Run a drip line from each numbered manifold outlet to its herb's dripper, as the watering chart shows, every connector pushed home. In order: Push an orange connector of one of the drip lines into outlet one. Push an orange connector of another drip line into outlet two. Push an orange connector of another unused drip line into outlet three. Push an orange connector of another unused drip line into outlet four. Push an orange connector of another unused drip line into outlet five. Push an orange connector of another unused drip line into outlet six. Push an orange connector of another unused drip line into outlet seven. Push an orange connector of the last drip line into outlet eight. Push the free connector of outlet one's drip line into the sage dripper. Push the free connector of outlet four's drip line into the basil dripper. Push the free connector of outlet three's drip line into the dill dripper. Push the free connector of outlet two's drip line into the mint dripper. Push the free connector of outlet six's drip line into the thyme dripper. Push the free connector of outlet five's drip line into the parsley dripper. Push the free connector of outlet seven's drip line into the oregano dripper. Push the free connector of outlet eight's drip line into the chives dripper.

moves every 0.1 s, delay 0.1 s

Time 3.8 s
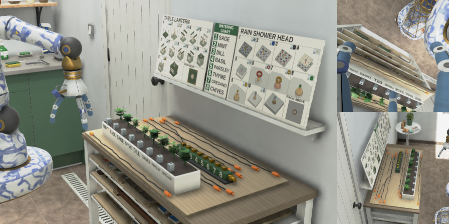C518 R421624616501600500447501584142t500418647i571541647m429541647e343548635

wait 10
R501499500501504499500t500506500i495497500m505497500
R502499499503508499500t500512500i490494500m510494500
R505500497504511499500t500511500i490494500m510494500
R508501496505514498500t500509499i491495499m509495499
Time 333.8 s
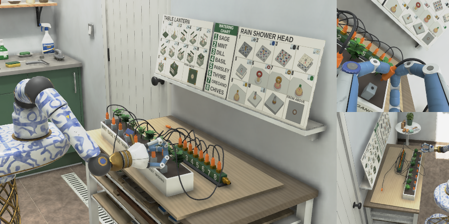C518 R500650605584503554553484417007t500486632i507508631m495508631e395596606

Rt500513492i488490489m510489490
hold
hold
hold
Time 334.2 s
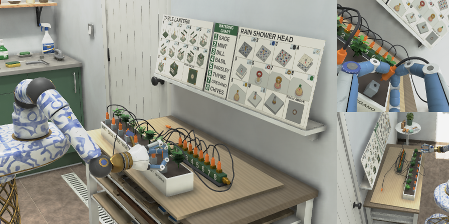C518 R500652605584505555555484418007t500486633i507508631m495508631e395597606

R500500501
hold
hold
hold
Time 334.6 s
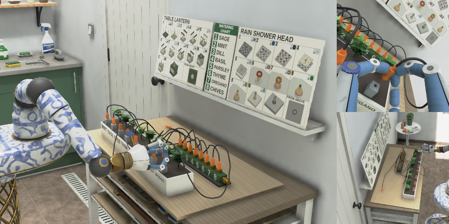C518 R500652606584505555555484418007t500486633i507508631m495508631e395597606

hold
hold
hold
hold
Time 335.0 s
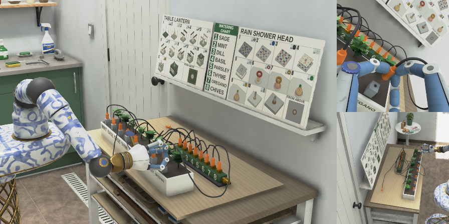C518 R500652606584505555555484418007t500486633i507508631m495508631e395597606

hold
hold
hold
hold
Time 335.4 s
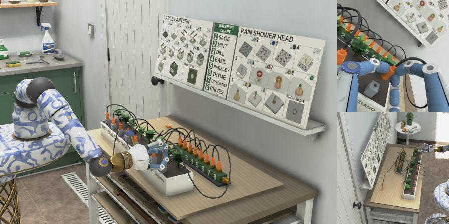C518 R500652606584505555555484418007t500486633i507508631m495508631e395597606

hold
hold
hold
hold
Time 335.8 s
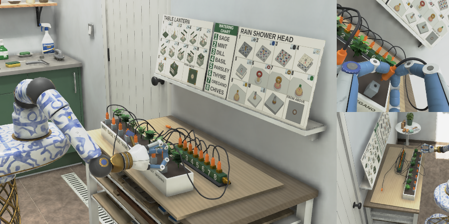C518 R500652606584505555555484418007t500486633i507508631m495508631e395597606

hold
hold
hold
hold
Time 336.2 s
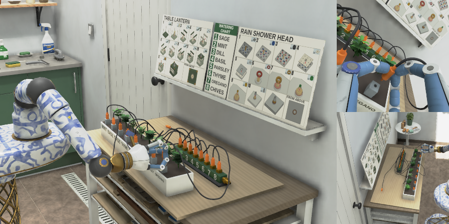C518 R500652606584505555555484418007t500486633i507508631m495508631e395597606

hold
hold
R498507499500499497500
R496514499500499495500
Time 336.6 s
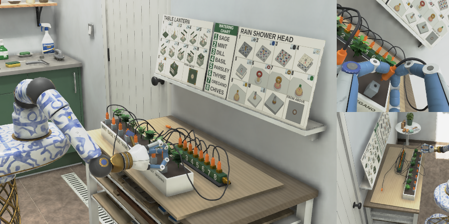C518 R500652606584504555555483418007t500486633i507508631m495508631e395597606

R499514499500500496500
R503508501
R504505501
R503504500
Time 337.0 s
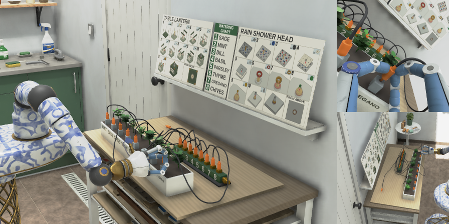C518 R500657606583500555554481418007t500485633i507508631m495508631e396603605

R501506500
R500508500t500515490i486488487m512488487
R500508499t500516489i484487485m514487485
Rt500518487i483486482m515486483
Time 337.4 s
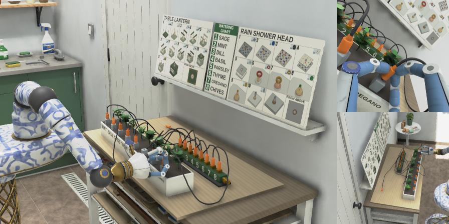C518 R500658605583500555554481418007t500485633i507508631m495508631e397604605

Rt500518488i483486483
hold
hold
R500507499
R500510499
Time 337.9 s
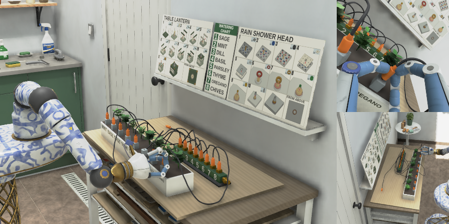C518 R500658605583500555554481418007t500486633i507508631m495508631e397604605

R500511499
R501510499
hold
hold
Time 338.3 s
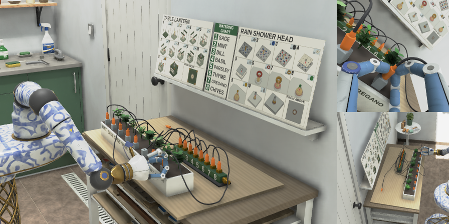C518 R500660606583500555554481418007t500486633i508508631m496508631e397606605

hold
hold
R501504499
R501500499
R501498499
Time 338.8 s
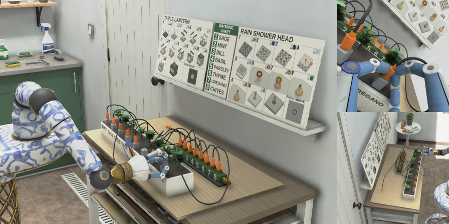C518 R500660606583500555554481418007t500485633i508508631m496508631e397606605

R501497499
hold
hold
Ri483487483m516487483
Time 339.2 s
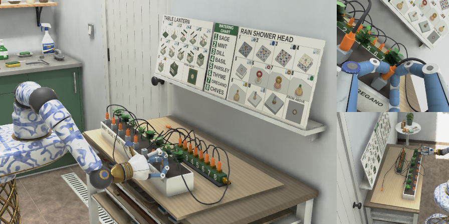C518 R500659605583501555554481418007t500485633i507507631m495507631e397605605

R501500500t500512491i489491489m510491489
Rt500501497i502498497m497499497
Rt500493500i511503501m487504501
Rt500492501i513504502m485505502
R500499500t500493501i514504503m486504503
R499497499t500497500i507503501m494502501
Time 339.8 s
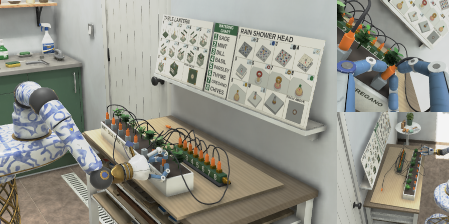C518 R500659605583501555554481418025t500478633i517510632m483511632e397605605

R498495498i501501500m497500501e494499497
R494493496t500501500m500500501e492496497
R490490494
R492480496502504499500m501500500
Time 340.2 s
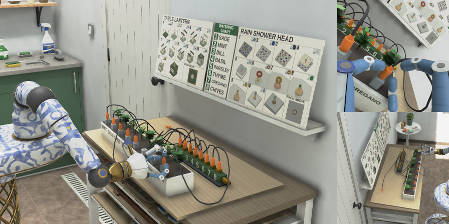C518 R498657604584501555554481418031t500477633i520512632m479512633e395604604

R496470499504508499500
R497459506506512499500
R497451512508515499500
R497450521509515500500e473451514
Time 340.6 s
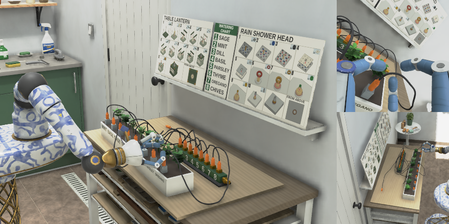C518 R497643604590496543542486410030t500477633i520512632m480512633e389592605

R497453529510515502500
R497459537511514503500
R497465543511512503500
R498470548511510504500
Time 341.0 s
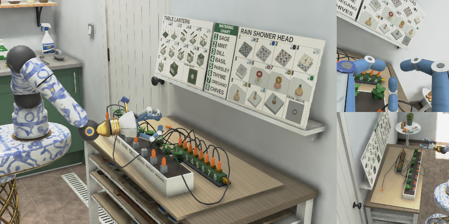C518 R496623617598494521521501402030t500477633i520512632m480512633e380571614

R499475550511510506500
R499481552511509507500
R499485553511508507500
R499489553511507507500
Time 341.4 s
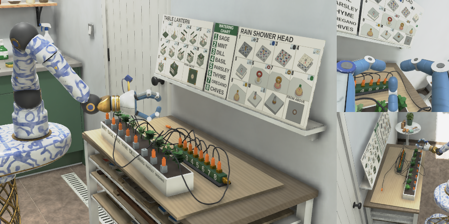C518 R495614638600500507507518402030t500477633i520512632m480512633e379554630

R500493554510506508500
R500496555510506510500
R500498556510506510500
R500501556510505510500
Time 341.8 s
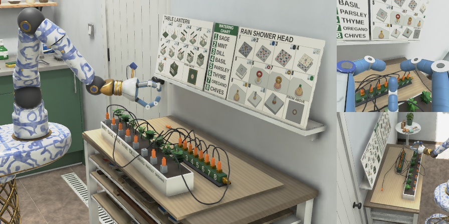C518 R495611661599512499495533406030t500477633i520512632m480512633e380543650

R502504553509504511500
R502507552509504512500
R502509553509504512500
R502511553509503513500
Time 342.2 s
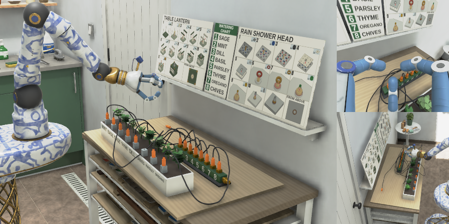C518 R496614684596528496484544412030t500477633i520512632m480512633e381540665

R502513551508503513500e517503508
R502516551508503514500
R503520551508503515500
R504522550508502516500
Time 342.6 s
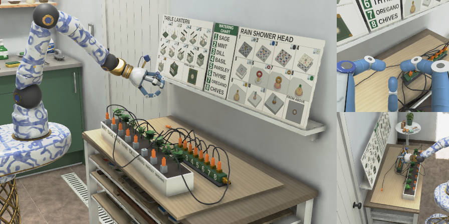C518 R497621706589546496471550419030t500477633i520512632m480512633e388541670

R504524547508502516500
R504526546508502517500e540522504
R505529546508502518500e543527504
R505531543507501518500e543530507
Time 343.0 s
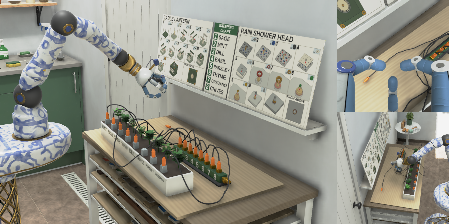C518 R498632727575566500456550426030t500477633i520512632m480512633e403548673

R505532540507501518500e541532509
R505533536506502518500e539536510
R506535533506502518500
R507537531505501518500
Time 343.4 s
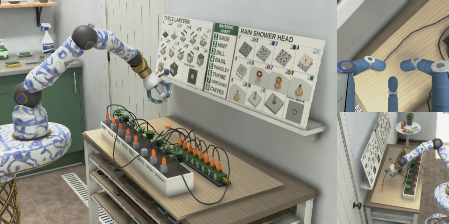C518 R500647744555584505441543432030t500477633i520512632m480512633e421562677

R507537528505501518500
R508538525505501518500
R508539523504501518500
R509541520503501518500
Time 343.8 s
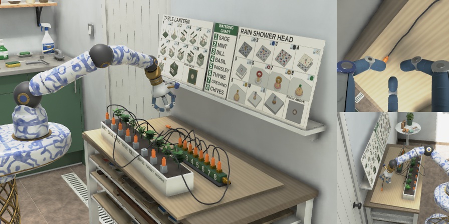C518 R502663755530595510429529435030t500477633i520512632m480512633e435582684

R509541517503502518500
R507534512502502515500
R505525508502501511500
R503513504
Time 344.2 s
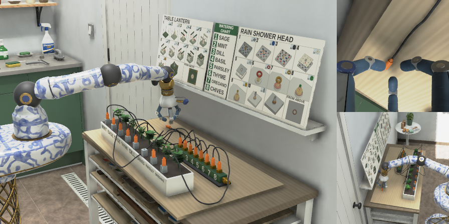C518 R505679762505599513423512437030t500477633i520512632m480512633e441605698

hold
hold
R500499499500500500500
hold
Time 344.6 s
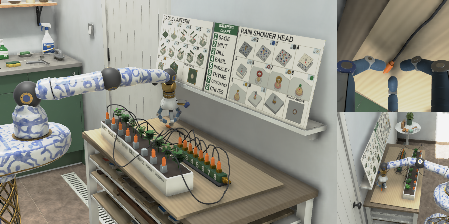C518 R505682762503599514423511438030t500477633i520512632m480512633e441610702

hold
R495507505
R491513509500501500500
R493514507
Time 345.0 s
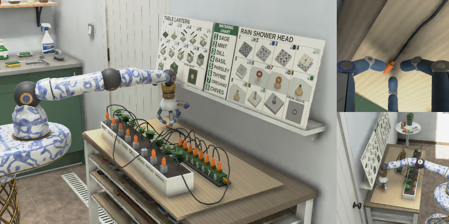C518 R504684764503599514423511438030t500477633i520512632m480512633e441610702

R497511502
R499508500
R500505500
R500503500
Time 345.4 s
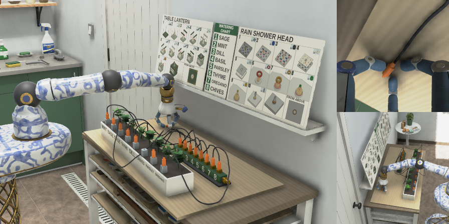C518 R502688765503599514422511438030t500477633i520512632m480512633e441612702

R500501500
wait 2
Rt500505500i497498501m504497500
hold
R500500501t500504500i497498501m504497500
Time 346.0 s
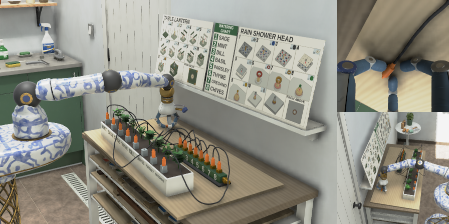C518 R502688765503599514422511438026t500480633i519511632m482510633e441612702

R500500501t500504500i496498501m505497500
Rt500504500i496497500m505498500
Rt500499500i496497500m500500499
Ri495497500m499500499
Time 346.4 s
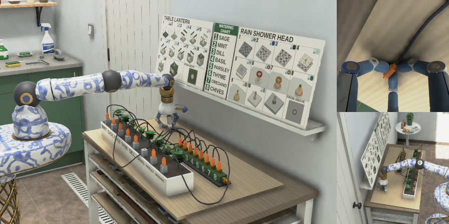C518 R502688765503599514422511438017t500484633i514508633m486509634e441612703

Ri495498500
Rt500501499i499500499m501499499
Rt500507496i493496494m509495495
Rt500511493i490494490m513492491
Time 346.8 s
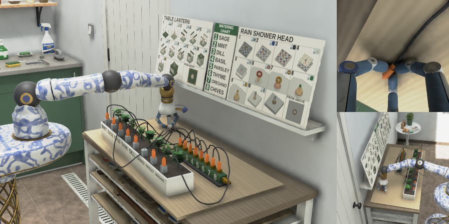C518 R502688765503599514422511438015t500482633i511507632m486508632e441612702

Rt500508495i491494493m509494494
Rt500510495i491493493m509493493
Rt500512494i489492491m510491492
R500500500t500512493i489491490m510491491
